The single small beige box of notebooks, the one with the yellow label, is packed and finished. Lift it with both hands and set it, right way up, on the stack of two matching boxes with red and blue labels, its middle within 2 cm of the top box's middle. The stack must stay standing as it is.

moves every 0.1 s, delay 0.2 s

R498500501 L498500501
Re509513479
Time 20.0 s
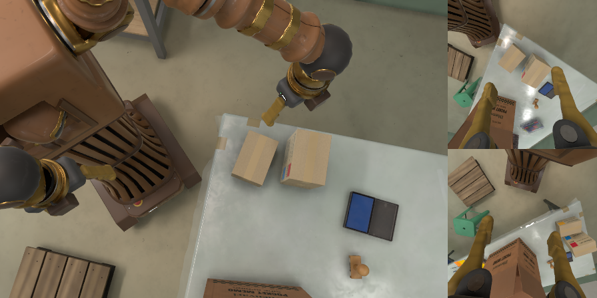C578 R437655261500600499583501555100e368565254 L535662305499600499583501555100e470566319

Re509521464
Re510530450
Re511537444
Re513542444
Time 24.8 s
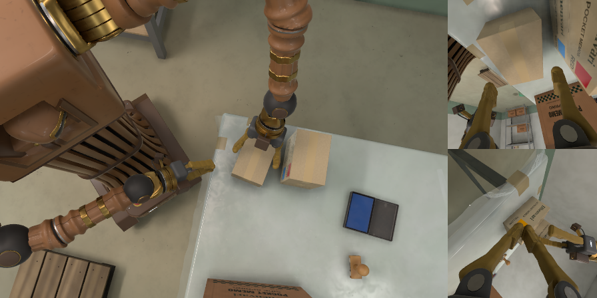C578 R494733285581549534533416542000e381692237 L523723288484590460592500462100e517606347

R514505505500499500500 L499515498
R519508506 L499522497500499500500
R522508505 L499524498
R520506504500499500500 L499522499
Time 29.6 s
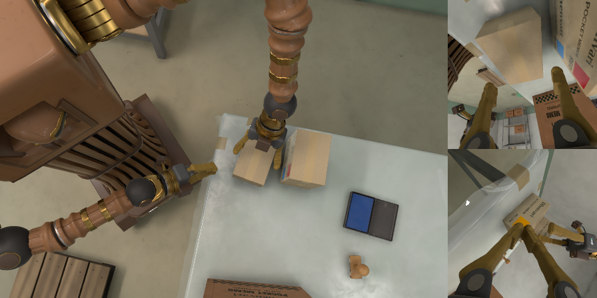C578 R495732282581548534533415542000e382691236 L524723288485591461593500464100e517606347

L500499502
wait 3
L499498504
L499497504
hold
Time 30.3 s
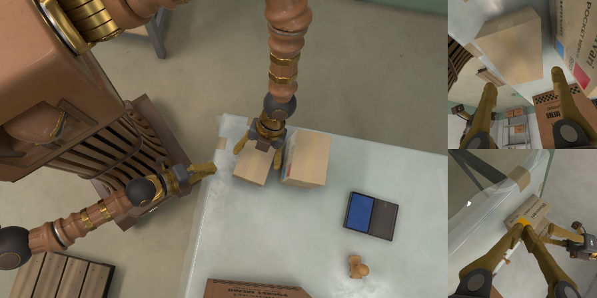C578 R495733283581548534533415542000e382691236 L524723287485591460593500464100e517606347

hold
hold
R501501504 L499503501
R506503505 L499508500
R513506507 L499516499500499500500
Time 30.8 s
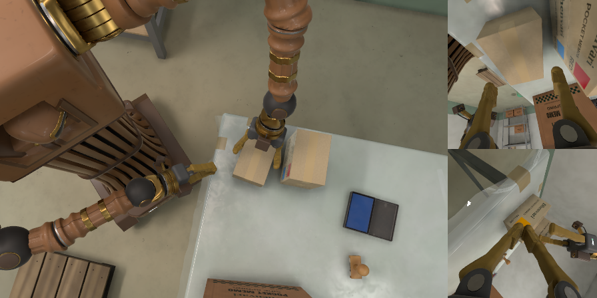C578 R495733283581548534533415542000e382691236 L524723288485591460593500464100e517606347

R518508508500499501500 L499521499
R521507507 L498523499
R520506505 L499522500
R515502503 L499516501
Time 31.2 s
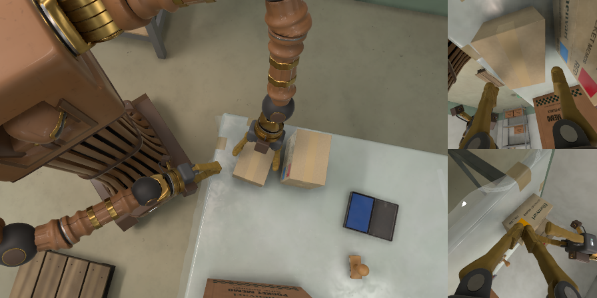C578 R500735284581548534533415542000e386689239 L523728287485591460594500465100e518610346

R509500503 L499510502
L499504502
hold
hold
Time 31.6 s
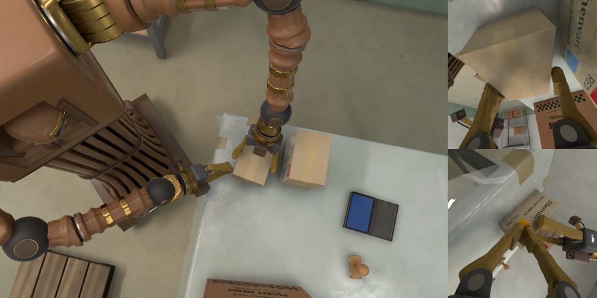C578 R507736283580549535533415542000e394684242 L523734286485591460594500465100e520616345

hold
L499499503500500500460
L499499503500500500460
L499499503500500500460
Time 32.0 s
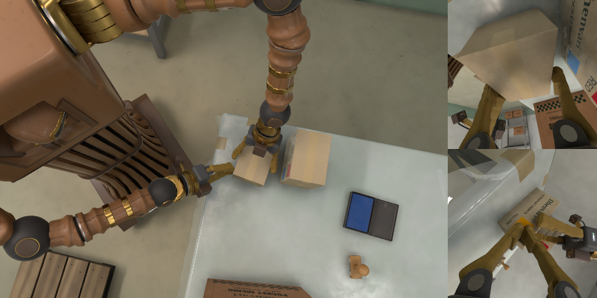C578 R508736283580549534533416542000e395683242 L523735286485591460594500465100e520617345

L499499502500500500490
L499499502500500500490
L499499502500500500490
L499499502500500500490
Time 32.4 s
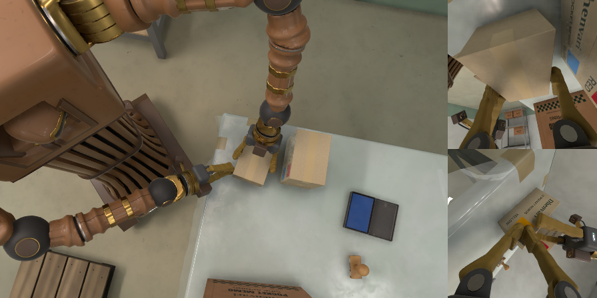C578 R508736283580549534533416542000e395683242 L523735286485590460594500465095e520617345

R495498505
R496498505 L499498502
R497496505 L499497502
R497494505 L499494502
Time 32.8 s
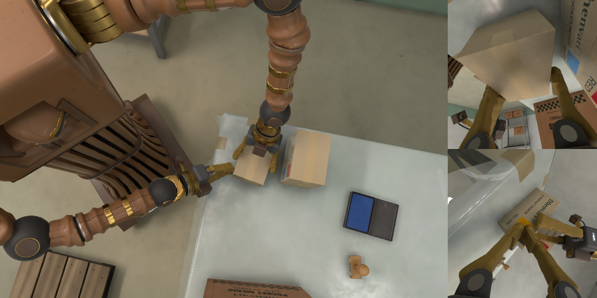C578 R508736283580549534533416542000e395683242 L523735286485590460594500465094e520617345

R497490505e512480494 L499490502
R496488506 L498488503
R496489506 L497489503
R496492505 L497492502
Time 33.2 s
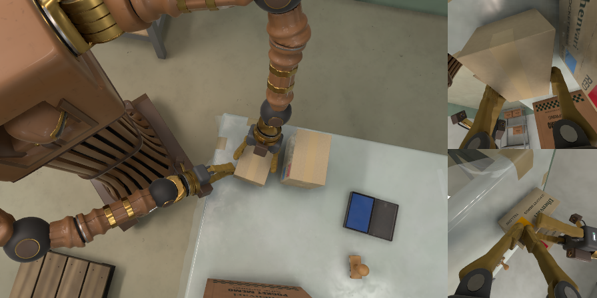C578 R508734283580549534533416542000e396682241 L524733286486590460594500466094e520615346

hold
hold
R496497506 L497497503
hold
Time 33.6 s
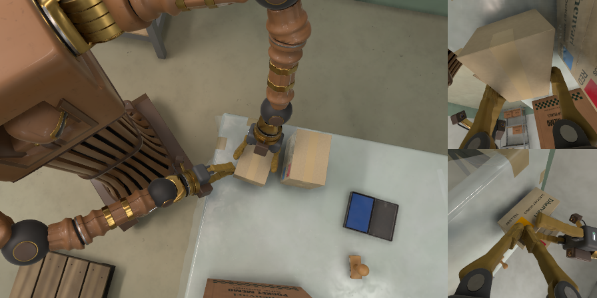C578 R508733282580549534533416542000e396681240 L524732286486590460594500466094e520614346

hold
R496493506 L497492503
R496487505500500499500 L497486503
R497475505501502497500 L497474502
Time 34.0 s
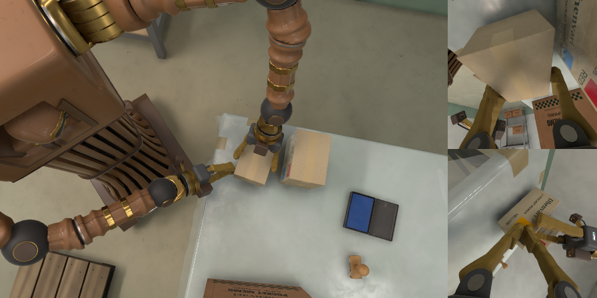C578 R508733283580549534533416542000e396681240 L524731286486590460594500466094e520614346

R497465504501503496500 L497464502
R499456503502504496500 L497455502
R500451503501504495500 L498449503e483462486
R500448502501504495500 L498447503e480461486
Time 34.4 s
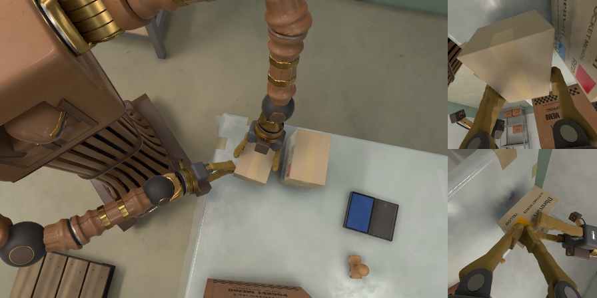C578 R508723283583546532532414540000e393683239 L524721286486590460594500466094e516605347

R500448502501505494500 L497446503e478462487
R501449500502505495500 L499448501e479467488
R505454498502504495500 L502453500501500500500e481473487
R513463493502503495500 L510462496501498500500e488484483
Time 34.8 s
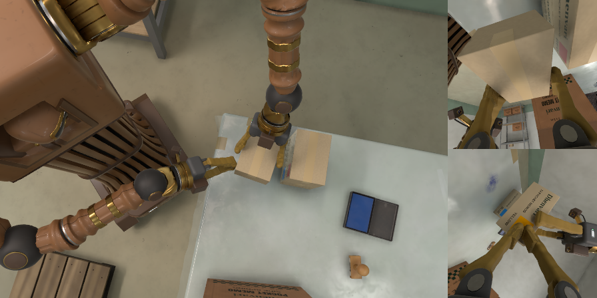C578 R509708283587541528530412538000e391683237 L524706286486590460594500466094e511594348

R521474488501503495500 L518473491500497500500e495495478
R529486483501503496500 L527484487500495500500e504506471
R534494480501503497500 L532492484500494500500
R535499480501503497500 L534496483500493499500
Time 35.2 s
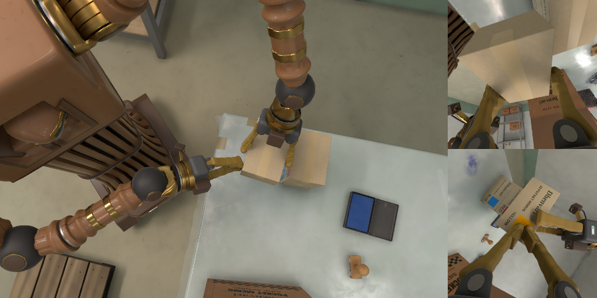C578 R515696279590536525526410535000e395680238 L529695283487590459595501470094e504585347

R532500481 L531498484500493499500
R523500487501502498500 L524498488500494499500
R515499492 L516497492
R505499497 L508497497
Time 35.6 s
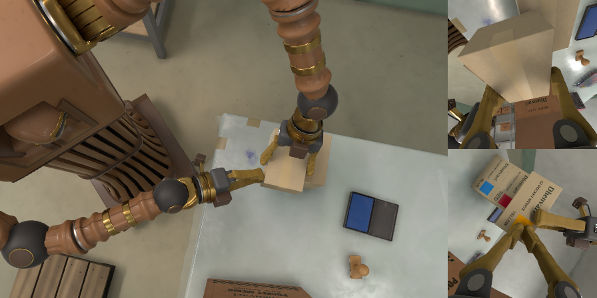C578 R526696272591533523525409533000e400674240 L540695278490590459598500478094e506588342

L502496500500500500500
R496499504 L499497502
hold
hold
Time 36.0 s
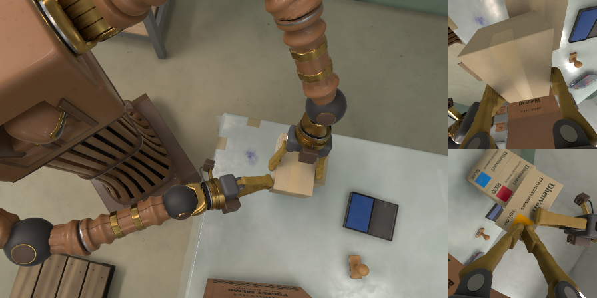C578 R529696269592532523524408532000e404670241 L543695276492590458598500481094e507589339

hold
R494503507 L497499503
R494506507 L497502503
R494510507 L497506503
